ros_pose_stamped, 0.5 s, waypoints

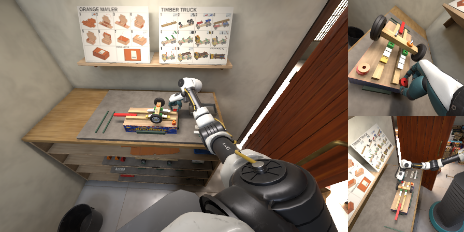R 580 -386 108, 0 0 -100, 76 65 0, 13, tips 14 27 124, 15 65 125, 7 45 64, -10 43 57, -22 42 52. Base. Head -33 46. Camera 61 -48 689, 59 -37 -72, -54 -84 0
pose: {position: {x: 0.5800, y: -0.3857, z: 0.1081}, orientation: {x: -0.420, y: -0.908, z: 0.001, w: 0.001}}
gripper: {position: 0.0132}
thumb: {thumb_x: 0.0142, thumb_y: 0.0269, thumb_z: 0.1242}
index: {index_x: 0.0152, index_y: 0.0655, index_z: 0.1254}
middle: {middle_x: 0.0069, middle_y: 0.0447, middle_z: 0.0635}
ring: {ring_x: -0.0099, ring_y: 0.0431, ring_z: 0.0569}
little: {little_x: -0.0220, little_y: 0.0417, little_z: 0.0519}
base: {forward: 0.0000, left: 0.0000, turn_left: 0.000}
head: {pan: -0.567, tilt: 0.800}

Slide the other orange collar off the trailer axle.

pose: {position: {x: 0.5800, y: -0.3857, z: 0.1080}, orientation: {x: -0.420, y: -0.908, z: 0.001, w: 0.001}}
gripper: {position: 0.0181}
thumb: {thumb_x: 0.0142, thumb_y: 0.0246, thumb_z: 0.1242}
index: {index_x: 0.0152, index_y: 0.0694, index_z: 0.1253}
middle: {middle_x: 0.0059, middle_y: 0.0445, middle_z: 0.0702}
ring: {ring_x: -0.0099, ring_y: 0.0411, ring_z: 0.0600}
little: {little_x: -0.0215, little_y: 0.0396, little_z: 0.0551}
base: {forward: 0.0000, left: 0.0002, turn_left: 0.000}
